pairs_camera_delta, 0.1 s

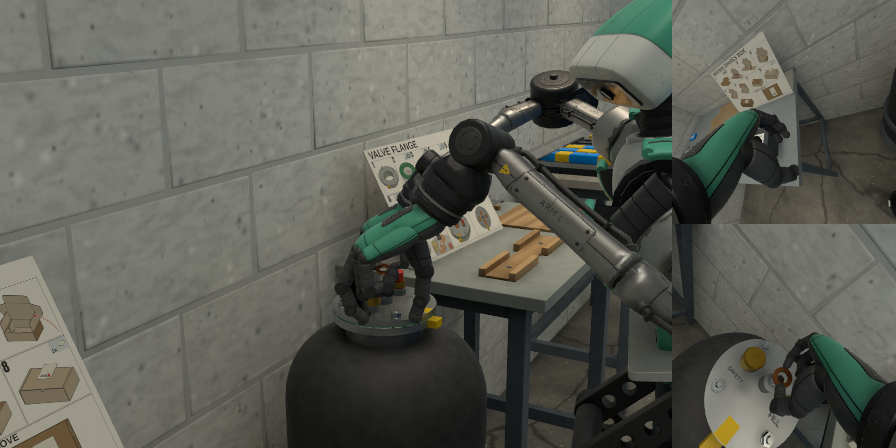R 86 91 1516, 3 97 25, -97 -4 26, 17, tips 17 22 107, 18 62 108, 6 45 62, -10 43 56, -22 42 51. L 62 101 920, 4 96 26, 98 1 -18, 44, tips 15 -17 125, 24 -76 125, 6 -77 125, -10 -40 66, -22 -39 60. Base. Camera 567, -3 -97 -26

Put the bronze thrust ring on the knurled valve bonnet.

R: position x=+0 y=+1 z=+1 rotation rx=-1.9 ry=+0.0 rz=+0.4 grip=-15 thumb thumb_x=+0 thumb_y=+2 thumb_z=-1 index index_x=+1 index_y=-6 index_z=-3 middle middle_x=+0 middle_y=+0 middle_z=+0 ring ring_x=+0 ring_y=+0 ring_z=+0 little little_x=+0 little_y=+0 little_z=+0 | L: position x=+0 y=+0 z=+0 grip=-1 thumb thumb_x=+0 thumb_y=+0 thumb_z=+0 ring ring_x=+0 ring_y=+0 ring_z=+0 little little_x=+0 little_y=+0 little_z=-1
